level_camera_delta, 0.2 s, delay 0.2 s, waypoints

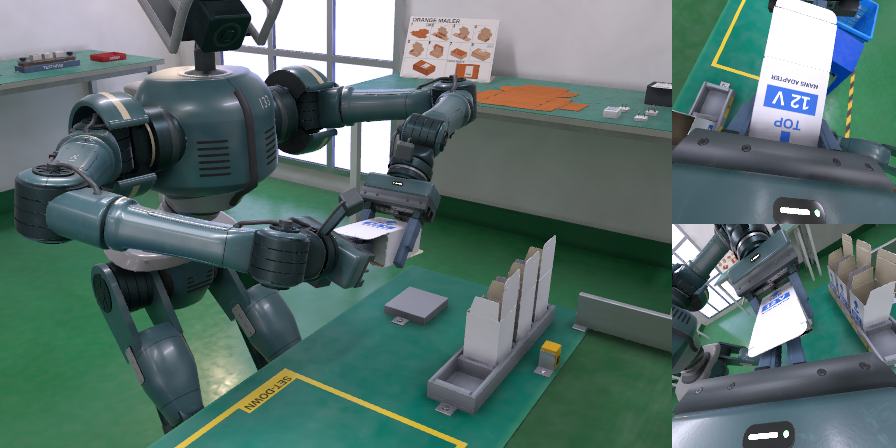R 36 392 911, 47 30 83, 79 28 -55, 9. L 64 419 953, -36 70 -61, -86 0 51, 63. Base. Camera 589, 0 36 93, 100 -1 0

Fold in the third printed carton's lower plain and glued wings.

R493502503513504510508 L500500500500500500498 B500500500
